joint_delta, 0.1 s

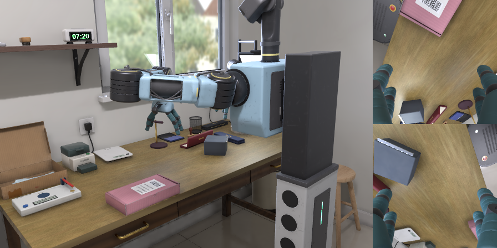R joints 47 51 -38 127 -107 105 89, 419 -181 240, 18 15 -97, -86 50 -8, 112, tips 19 -66 131, 19 66 131, -19 66 131, -19 -66 131. L joints 104 63 -100 126 -89 77 93, 422 180 241, 17 -14 -98, 86 50 8, 112, tips 19 66 131, 19 -66 131, -19 -67 131, -19 66 131. Torso joints 692. Base. Camera -615 979 584, 73 -64 -25, -67 -74 -3

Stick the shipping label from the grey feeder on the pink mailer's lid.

done
